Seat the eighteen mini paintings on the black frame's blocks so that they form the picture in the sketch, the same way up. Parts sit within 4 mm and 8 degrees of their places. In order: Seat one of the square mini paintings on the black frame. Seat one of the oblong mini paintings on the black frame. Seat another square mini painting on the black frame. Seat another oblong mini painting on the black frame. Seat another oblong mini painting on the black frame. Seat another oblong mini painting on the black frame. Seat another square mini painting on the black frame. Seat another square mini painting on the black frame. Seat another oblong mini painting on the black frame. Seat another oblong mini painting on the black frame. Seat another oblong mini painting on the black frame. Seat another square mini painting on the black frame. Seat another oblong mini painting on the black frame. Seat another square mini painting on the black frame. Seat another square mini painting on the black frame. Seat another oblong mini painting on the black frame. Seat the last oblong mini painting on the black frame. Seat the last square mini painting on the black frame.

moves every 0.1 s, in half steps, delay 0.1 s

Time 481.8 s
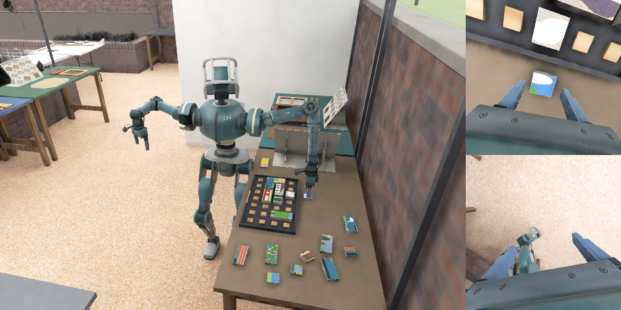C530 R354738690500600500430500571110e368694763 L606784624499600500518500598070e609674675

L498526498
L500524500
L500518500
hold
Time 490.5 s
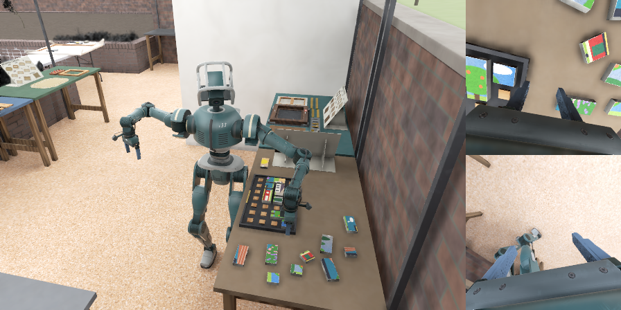C530 R346738656500600500428500569110e358694727 L563775534500600500480500402054e587714603

B534499503
B519500502
hold
hold
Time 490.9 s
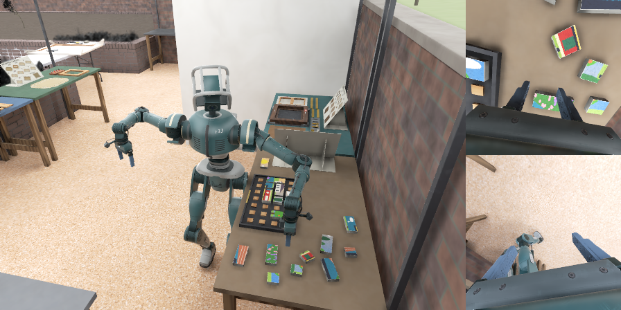C530 R343738642501600500427500569110e355694716 L561775522500600500481500402054e585714594

hold
hold
hold
hold
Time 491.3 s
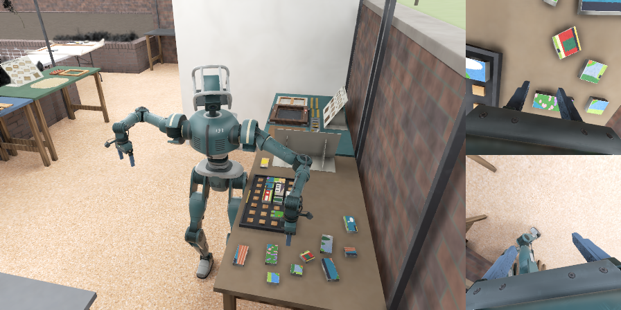C530 R344738643500600500427500569110e355694717 L561775523500600500481500402054e585714594

hold
L510492503500490500516
L525488503500478500500
L543490504500464500500
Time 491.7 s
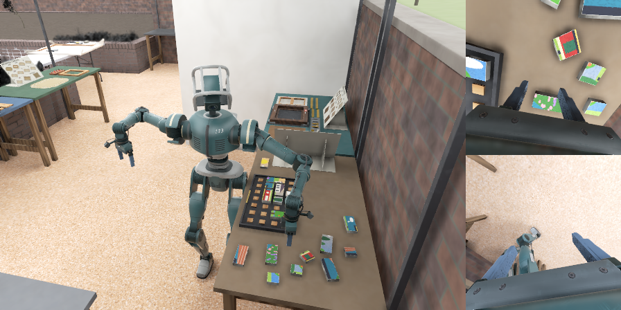C530 R344738643500600500427500569110e355694717 L564774523500600500489500401069e586713595

L558498508500450500500
L574500510500436502500
L586500510500426502500
L594500511502418500500
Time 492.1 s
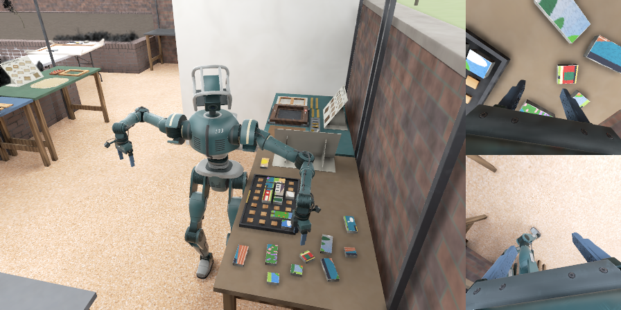C530 R344738643500600500427500569110e355694717 L579773525500600500534500406070e589711599

L595500513502416500500
L592500511500418500500
L590502512500422500500
L580516511500432500500
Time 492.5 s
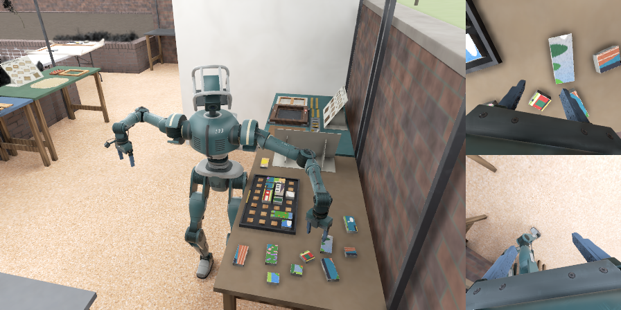C530 R344738643500600500427500569110e355694717 L599773528500600500582500443070e591710602

L564530507500444500500
L537540503500466500500
L516542500500486500500
L502528500
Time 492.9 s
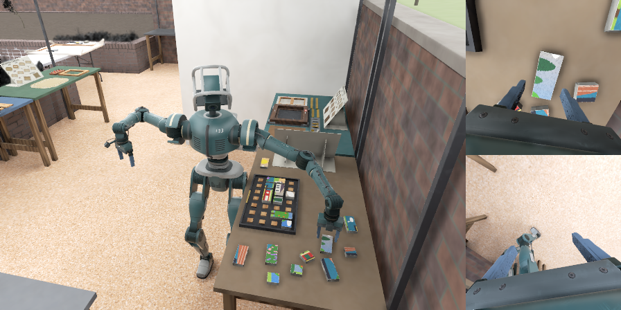C530 R344738643500600500427500569110e355694717 L608781529499600500595501468070e589713600

hold
L500500500
hold
hold
hold
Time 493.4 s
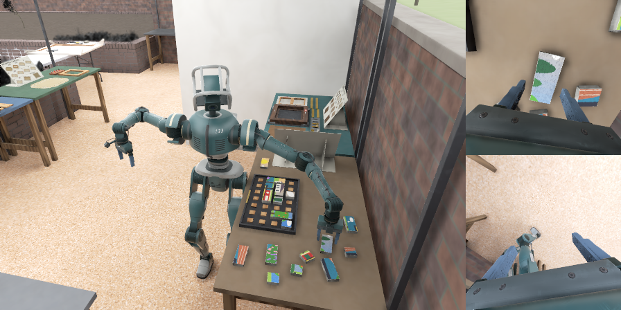C530 R344738643500600500427500569110e355694717 L609782529500600500595500468070e589713600

L504518501
L506536503
L505538503
L502526502
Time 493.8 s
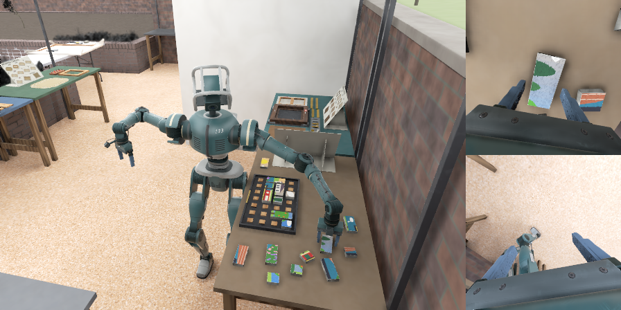C530 R344738643500600500427500569110e355694717 L610788529500600500595500468070e588716599

L500514500
hold
hold
L500498500500500500473
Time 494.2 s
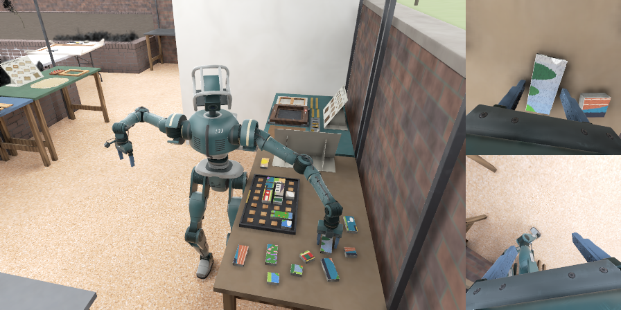C530 R344738643500600500427500569110e355694717 L610790529500600500595500468070e587717598

hold
hold
hold
hold
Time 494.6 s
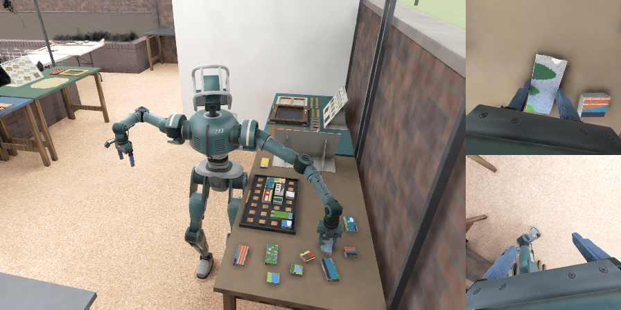C530 R344738643500600500427500569110e355694717 L610790529500600500595500468049e587716599

hold
L502500500500500500492
hold
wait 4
L498480500
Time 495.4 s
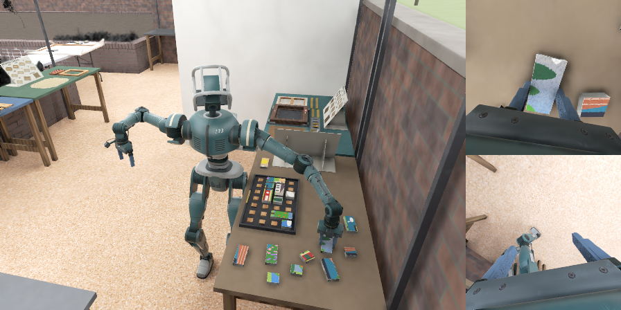C530 R344738643500600500427500569110e355694717 L610790529500600500595500468049e587717598

L498458500
L499434504e521462517
L494424515
L480434545500498500500
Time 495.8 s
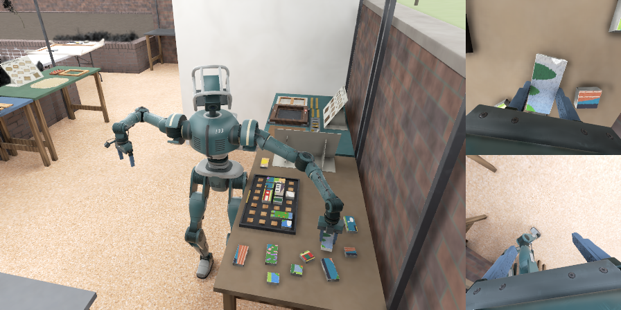C530 R344738643500600500427500569110e355694717 L609779530500600500595500468049e592709602

L462454576
L451474600500496500500
L443492613
L440502617503496504500
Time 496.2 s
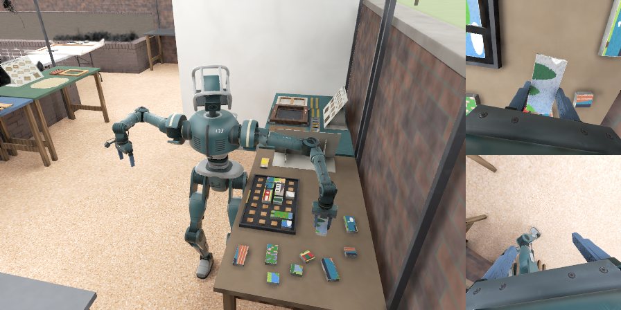C530 R344738643500600500427500569110e355694716 L601770547501600499595498470049e600691622

L442502617503494504500
L443502615502494502500
L443502615500496502500
L443502615500496502500e482434559
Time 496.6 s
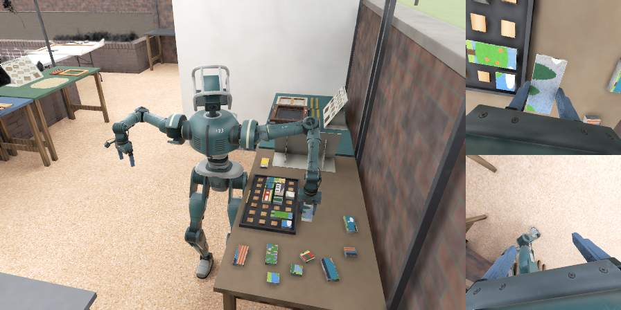C530 R344738643500600500427500569110e355694716 L589771572501600500596499474049e599672635

L445502613502494502500
L449510600
L457522585500496500500
L473536554500498500500
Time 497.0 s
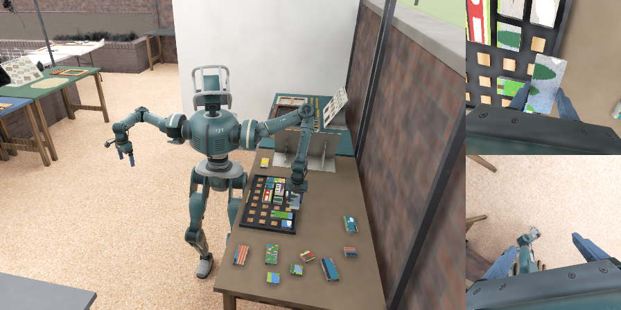C530 R344738643500600500427500569110e355694717 L578772594500600500597500477049e595662644

L487544526
L495532509
hold
hold
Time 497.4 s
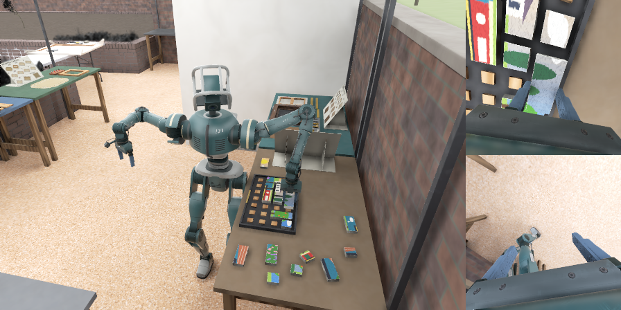C530 R344738643500600500427500569110e355694717 L575779600500600500597500477049e596664641

hold
hold
hold
hold
L499516504
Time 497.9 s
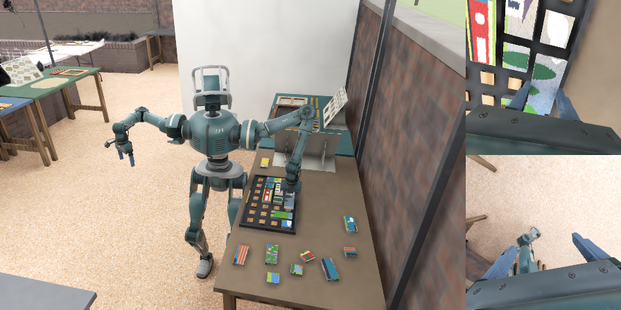C530 R344738643500600500427500569110e355694717 L575779600500600500597500477049e596664641

L499532508
L499534506
L500526502
L500520500
